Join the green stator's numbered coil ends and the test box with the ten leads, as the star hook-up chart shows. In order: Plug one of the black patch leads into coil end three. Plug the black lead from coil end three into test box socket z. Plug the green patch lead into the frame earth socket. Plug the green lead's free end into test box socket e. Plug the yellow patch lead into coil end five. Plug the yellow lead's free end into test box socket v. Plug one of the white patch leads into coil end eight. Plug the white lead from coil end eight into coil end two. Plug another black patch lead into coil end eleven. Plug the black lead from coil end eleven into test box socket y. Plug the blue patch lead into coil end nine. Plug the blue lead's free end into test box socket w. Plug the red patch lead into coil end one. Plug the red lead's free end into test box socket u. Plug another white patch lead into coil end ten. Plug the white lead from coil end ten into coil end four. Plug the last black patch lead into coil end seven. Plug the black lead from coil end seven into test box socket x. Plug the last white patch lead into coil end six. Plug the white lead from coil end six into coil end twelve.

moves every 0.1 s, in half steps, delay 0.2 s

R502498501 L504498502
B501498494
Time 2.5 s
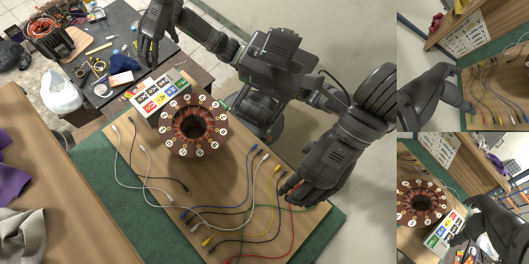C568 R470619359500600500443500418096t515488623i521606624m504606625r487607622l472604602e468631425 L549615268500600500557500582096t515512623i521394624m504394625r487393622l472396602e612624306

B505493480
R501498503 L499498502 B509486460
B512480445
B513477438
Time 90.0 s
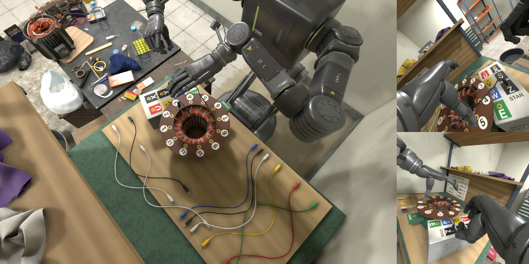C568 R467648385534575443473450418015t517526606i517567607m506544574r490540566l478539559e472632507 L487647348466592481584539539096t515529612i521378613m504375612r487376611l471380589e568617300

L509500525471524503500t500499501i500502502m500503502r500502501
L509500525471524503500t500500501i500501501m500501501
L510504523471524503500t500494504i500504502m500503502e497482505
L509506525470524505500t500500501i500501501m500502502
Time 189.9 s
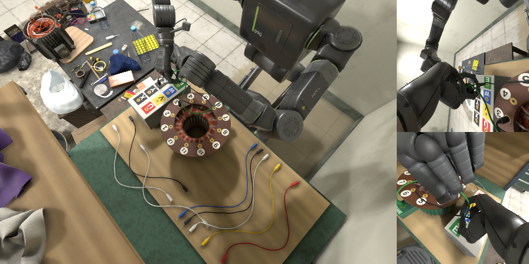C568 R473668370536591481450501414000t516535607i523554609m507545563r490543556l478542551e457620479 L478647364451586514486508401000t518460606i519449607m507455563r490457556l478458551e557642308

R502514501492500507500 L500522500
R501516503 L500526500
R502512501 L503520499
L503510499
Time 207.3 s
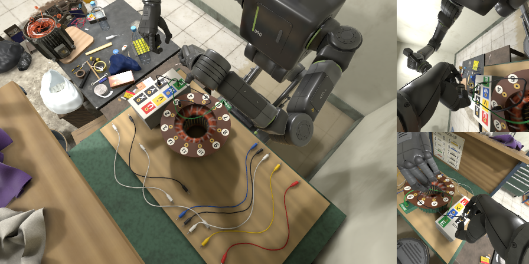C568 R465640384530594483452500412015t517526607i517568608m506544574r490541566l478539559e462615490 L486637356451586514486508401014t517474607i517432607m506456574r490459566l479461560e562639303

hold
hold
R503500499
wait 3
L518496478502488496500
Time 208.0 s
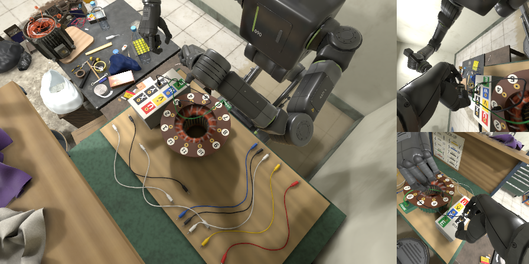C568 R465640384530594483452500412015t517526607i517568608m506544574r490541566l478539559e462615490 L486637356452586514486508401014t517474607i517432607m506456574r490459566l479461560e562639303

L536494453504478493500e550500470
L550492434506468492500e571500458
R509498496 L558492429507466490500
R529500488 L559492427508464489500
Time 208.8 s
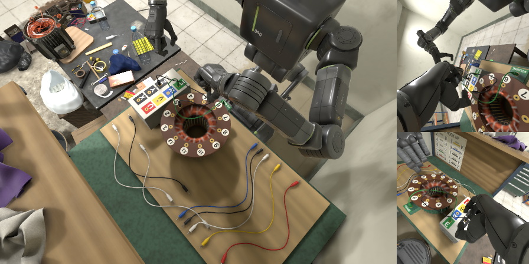C568 R472640381530594483452500412015t517526607i517568608m506544574r490541566l478539559e462613488 L502635334458591505522515404014t517474607i517432607m506456574r490459566l479461560e582639293

R604500457 L555492425507464490500
R602498456e493450422 L555494425508464489500e576488488
R604498457e500444414 L557496426507464488500
R603498459500500500500e505444408 L557500426507464488500
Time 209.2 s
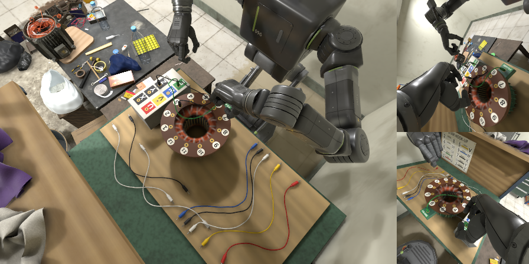C568 R492641373530594484452500412015t517526607i517568608m506544574r490541566l478539559e459606477 L513634319464593499547517413014t517474606i517432607m506456574r490459566l479461560e597639290

R602500461e513446403 L556506428506464489500
R600500460 L557518426506462489500
R596500462 L557526426506464489500
R582498468 L555538425506464489500
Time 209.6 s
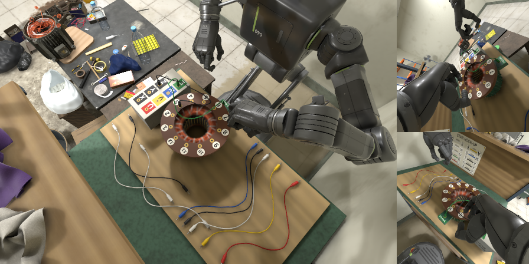C568 R513641364529594484452500412015t517526607i517568608m506544574r490541566l478539559e460595458 L525635303473596495569516430014t517474606i517432607m506456574r490459566l479461560e613637289

R565498475 L555550425506466489500
R535498489 L552562430506468489500
R512498499 L550568436506470489500
L546572438505472491500
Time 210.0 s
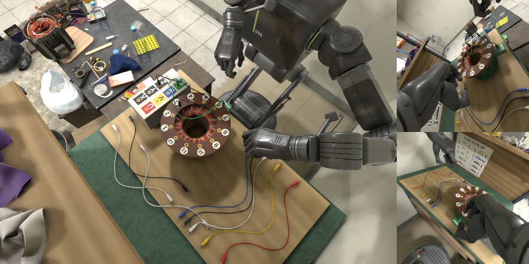C568 R529641357529594484452500412015t517526607i517568608m506544574r490541566l478539559e466587440 L537645288481598494585513450014t517474606i517432607m506456574r490459566l479461560e627638291

L545574440505472491500
L546578438505472491500
L547578436505472491500
L546576438504474493500
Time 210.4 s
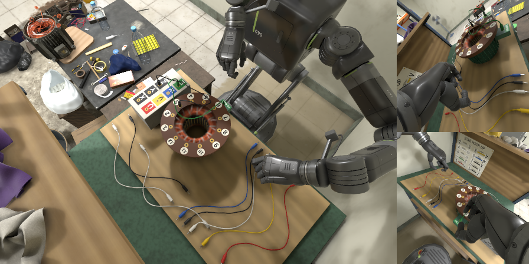C568 R529641357530594484452500412015t517526607i517568608m506544574r490541566l478539559e466586439 L547660274489599496595509469014t517474606i517432607m506456574r490459566l479461560e639639295

L545574440504474493500
L545578440505474491500
L544574442505474491500
L538562450504478493500e505500503
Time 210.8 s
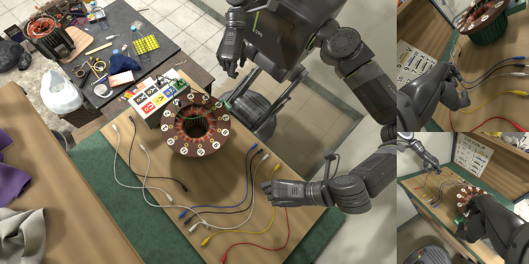C568 R529641357530594484452500412015t517526607i517568608m506544574r490541566l478539559e466586439 L558679260496600498599504490014t517474607i517432607m506456574r490459566l479461560e646640298

L530548459501482494500
L516526479499490497500
hold
L499498502
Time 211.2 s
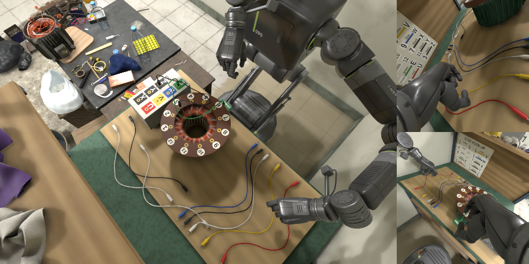C568 R529641357530594484452500412015t517526607i517568608m506544574r490541566l478539559e466586439 L564689251500600500600500502014t517474607i517432607m506456574r490459566l479461560e647640299

L499496502500500500500
hold
hold
hold
R498498504 L497496505
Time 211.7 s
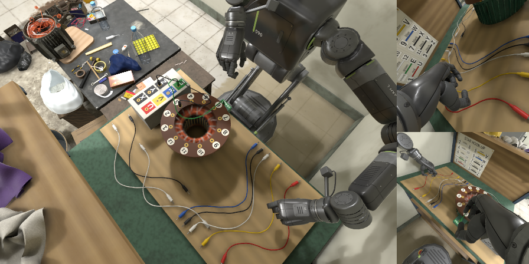C568 R529641357530594484452500412015t517526607i517568608m506544574r490541566l478539559e466586439 L564689251500600500600500503014t517474607i517432607m506456574r490459566l479461560e647640299

R495498504 L495496506
hold
hold
hold
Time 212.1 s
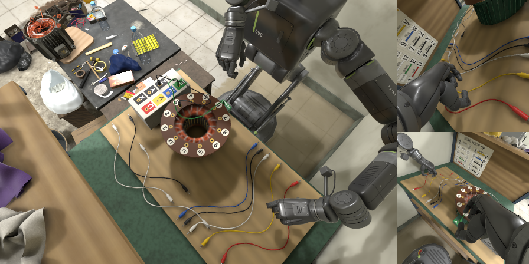C568 R529641357530594484452500412015t517526607i517568608m506544574r490541566l478539559e466587439 L563689252500600500600500502014t517474606i517432607m506456574r490459566l479461560e647640299

hold
R503500504501500498500
R509502505502500492500e503496499
R519504508504500484500e501500498
R531506510506500476500e498506495
R543506513508500468500e495512493
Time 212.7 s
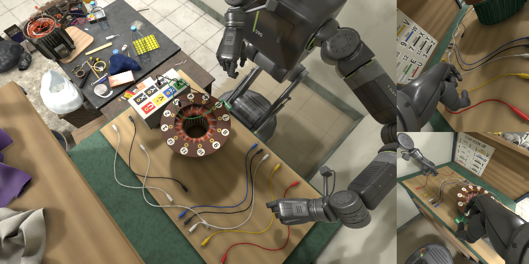C568 R530641358533593485452503412015t517526607i517568608m506544574r490541566l478539559e466587439 L563689252500600500600500502014t517474607i517432607m506456574r490459566l479461560e647640299

R553504514511500458500e493516492
R562500519515502449500e491518491
R570494521518504440500e489524490
R575482521519506433500e487526491
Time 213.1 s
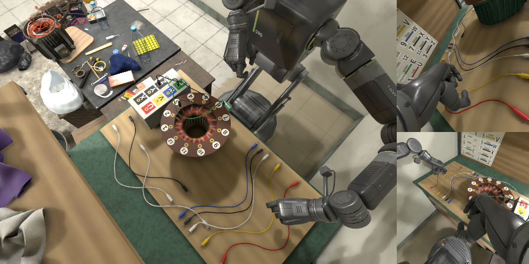C568 R540642360555583490455520413015t517526607i517568608m506544574r490541566l478539559e465588438 L564689252500600500600500502014t517474607i517432607m506456574r490459566l479461560e647640299

R576470519524510424500e488530489
R574456518528514417500e485534490
R568442513533516411500e485536490
R554428504536520406500e485540490
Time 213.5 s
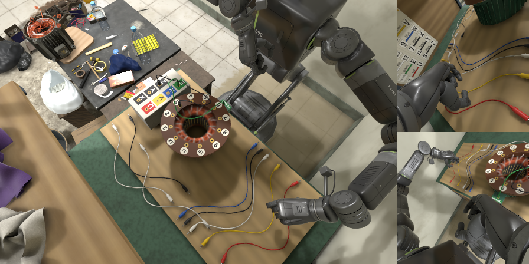C568 R557637364588548497468553421015t517526607i517568608m506544574r490541566l478539559e463593437 L563689252500600500600500502014t517474606i517432607m506456574r490459566l479461560e647640299

R539416491542526398500e486544488
R517410480547528394500e486548488
R491412466552532392500
R462422451556536389500
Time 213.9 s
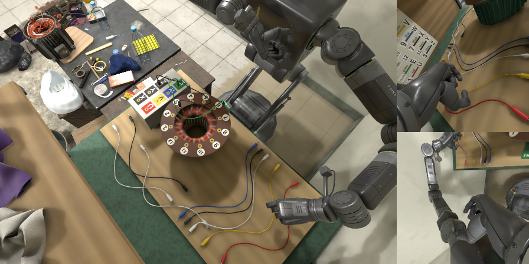C568 R568617362596476482511584447015t517526607i517568608m506544574r490541566l478539559e459603434 L563689252500600500600500502014t517474606i517432607m506456574r490459566l479461560e647640299

R437436440562540386500
R415460430567542386500
R400484427573542382500
R393506433577542378500
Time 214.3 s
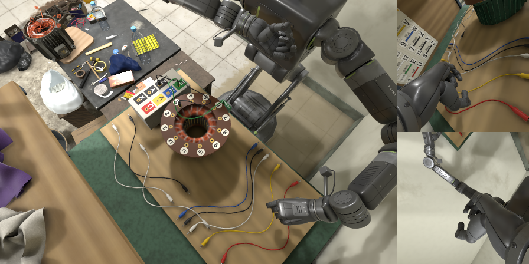C568 R558603351555436446558576469015t517526607i517568608m506544574r490541566l478539559e457611433 L563689252500600500600500502014t517474607i517432607m506456574r490459566l479461560e647640299

R404522445579536379500
R423530462576530382500e500516487
R441534476568526384500e503504486
R455538487562524386500e504496488
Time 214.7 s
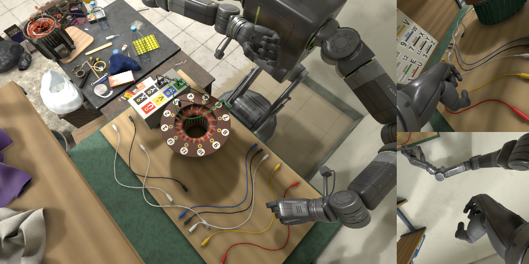C568 R535606336486462409595522476015t517526607i517568608m506544574r490541566l478539559e456619432 L563689252500600500600500502014t517474606i517432607m506456574r490459566l479461560e647640299

R467540498557526392500e506498485
R476544508554528397500e507500483
R484546514552530401500e506498485
R490544519549532406500e505496487
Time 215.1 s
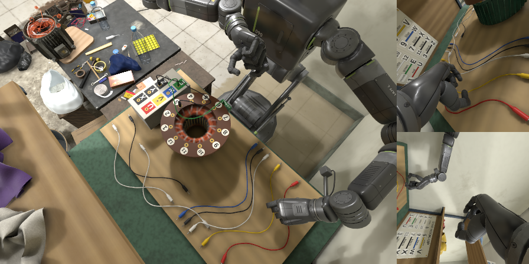C568 R525617333463526411582463456015t517526607i517568608m506544574r490541566l478539559e457619430 L563689252500600500600500502014t517474607i517432607m506456574r490459566l479461560e647640299

R495542527548534412500e505496487
R499540531544536419500e504496488
R502536535541538427500e504496488
R506532537540538433500e504496488
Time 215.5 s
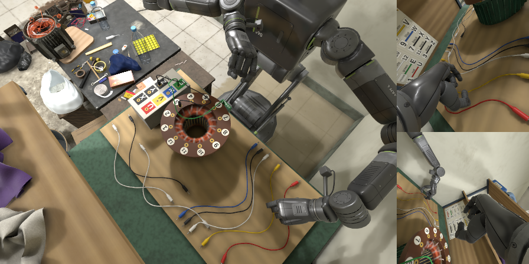C568 R524628338479574436536445425015t517526607i517568608m506544574r490541566l478539559e457619428 L563689252500600500600500502014t517474607i517432607m506456574r490459566l479461560e647640299

R506530539538536441500e504500488
R507522538533534450500e505494491
R507520538532534456500
R506516535528532463500
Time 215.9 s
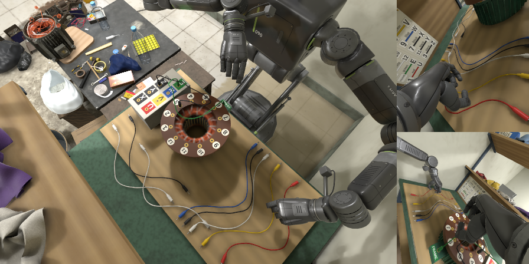C568 R526637347507593464486465407015t517526607i517568608m506544574r490541566l478539559e458619426 L563689252500600500600500502014t517474607i517432607m506456574r490459566l479461560e647640299

R505514534526528468500
R505510530522524475500
R502508526517520480500
R502504522515516485500
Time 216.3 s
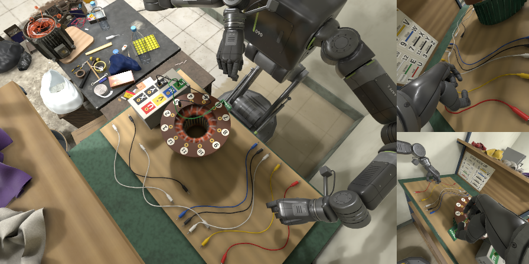C568 R528640353522595477464486408015t517526607i517568608m506544574r490541566l478539559e458619425 L563689252500600500600500502014t517474607i517432607m506456574r490459566l479461560e647640299

R502504517511512488500
R501500512508508493500
R501500507504504497500
hold
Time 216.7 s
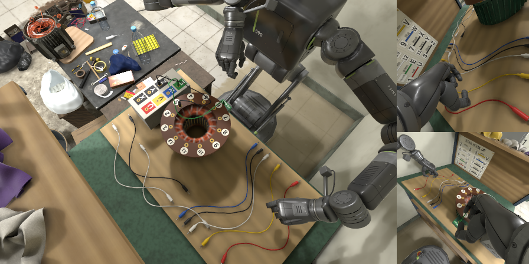C568 R528641357530594483453499412015t517526607i517568608m506544574r490541566l478539559e459618425 L563689252500600500600500502014t517474607i517432607m506456574r490459566l479461560e647640299

hold
hold
L501516516t500499500
L501538532t500496499i500504499m500500499l500499499
L501556546t500498500i500502500m500500501l500499500
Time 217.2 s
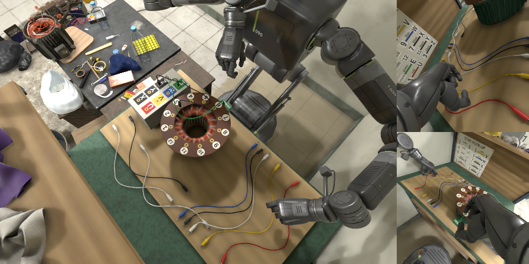C568 R529641357530594484452500412015t517526607i517568608m506544574r490541566l478539559e459618424 L563689252500600500600500502014t517474607i517432607m506456574r490459566l479461560e647640299

L501556546t500496500i500504500
L499550536498500499500i500504501m500500501
L500540521
L499528506t500498500
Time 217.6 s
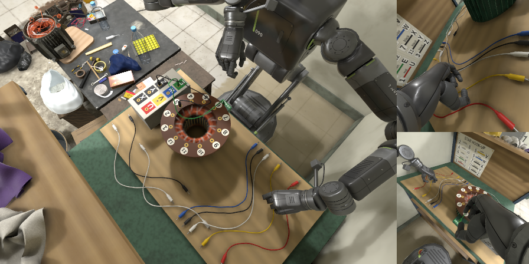C568 R529641358530594484452500412015t517526607i517568608m506544574r490541566l478539559e459618424 L564701260500600500600500502009t517470606i518435607m506457575r490459566l479460560e650640301

L499522502t500496498i501505497m500500499l500500499
L499512502t500501500i500501500l500501500
Lt500499499i500503499
Lt500501501i500498502m500500501
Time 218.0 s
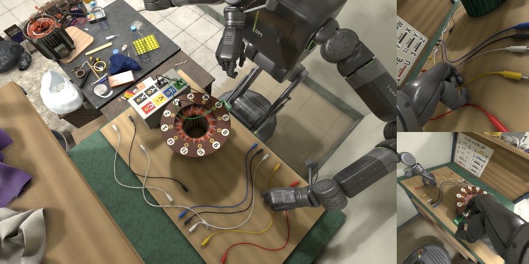C568 R529641357530594484452500412015t517526607i517568608m506544574r490541566l478539559e459618424 L564707261500600500600500503003t517466606i518440607m506457574r490459566l479460559e650641301

L501500503t500496500i500504501m500500501
Lt500496501
hold
L501500503501500498500t500497500i500504500
Lt500498500i500504500
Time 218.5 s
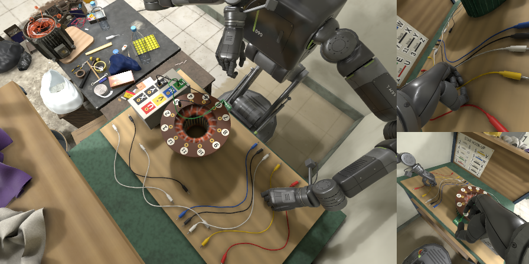C568 R529641358530594484452500412015t517526607i517568608m506544574r490541566l478539559e459618424 L563707261500600499600500503000t517465606i518443608m506457574r490459566l478461560e650641301

Lt500498500i500504500
Lt500497500i501504500
Lt500496500i501504500
Lt500496500
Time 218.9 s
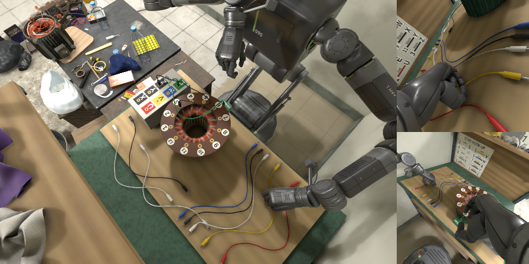C568 R529641358530594484452500412015t517526607i517568608m506544574r490541566l478539559e459618424 L563707261500600500600500503000t518462607i519447607m506457574r490459566l478461560e650642301

Lt500499499i500501500
Lt501492495i501507496m500500498r500500499l500499499
Lt501486491i502513491m500500497r500500497l501500497
Lt502482487i503516488m500500497l501499497
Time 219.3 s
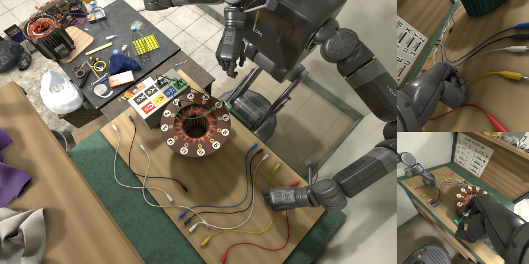C568 R529641358530594484452500412015t517526607i517568608m506544574r490541566l478539559e459618424 L564707261500600500600500503000t518461607i520448608m506457574r490459566l478461560e650642301

Lt502482488m500500497r500500497
Lm500500497r500500497l501500498
Lm500500497l500500498
R505510494 L499492502m500500497r500500497l500500498
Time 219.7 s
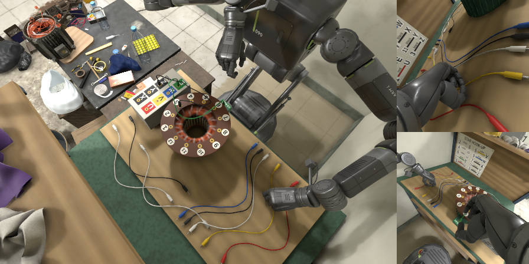C568 R529641358530594484452500412015t517526607i517568608m506544574r490541566l478539559e459618424 L564707261500600500600500503000t518461607i519449608m507457570r490459562l479460556e650642301

R516528483 L499476502m500500497l500500498
R527548471 L497454505499500502500m500500497r500499497l500499498
R536560462 L497438510500502504500m500500497l500499498
R540566458 L494420520501506507500m500500497l500499498
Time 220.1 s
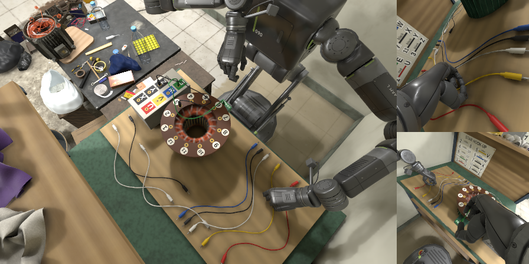C568 R531645355530594484452500412015t517526607i517568608m506544574r490541566l478539559e460619422 L564704261501600500600499503000t518461607i519449608m507456567r490459559l479460554e650641301

R540570458 L492406532502508510500m500499498r499499498
R537568459 L490396540502510513500l500499499
R537566459 L488394544502510514500m500499499l500499499
R535558464 L487396545502510514500r500499499
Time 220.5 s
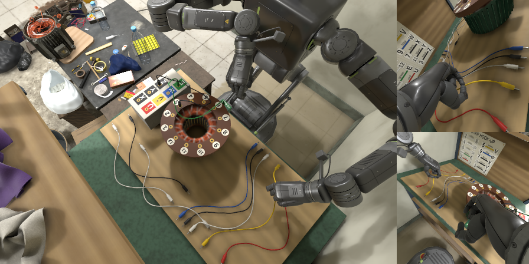C568 R540661345530594484452500412015t517526607i517568608m506544574r490541566l478539559e466629409 L562685267494600501600506498000t518461607i519449608m507456563r490458556l478459552e655634303

R527546474 L488398548502510514500
R516528483e515510481 L489404555502510513500
L490408562502510513500
L490414571502510513500
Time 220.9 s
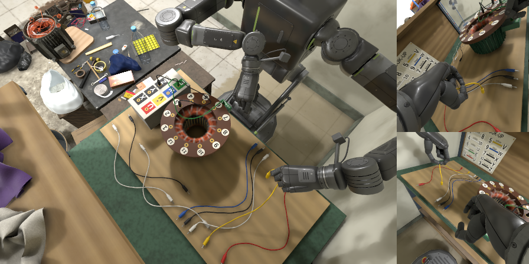C568 R545670339530594484452500412015t517526607i517568608m506544574r490541566l478539559e471634403 L559667275485599502598515491000t518461607i519449608m507455563r490457556l478458551e658630305

L490420579503508511500
L490428587502508510500
L492434593502508510500
L493440596503506508500
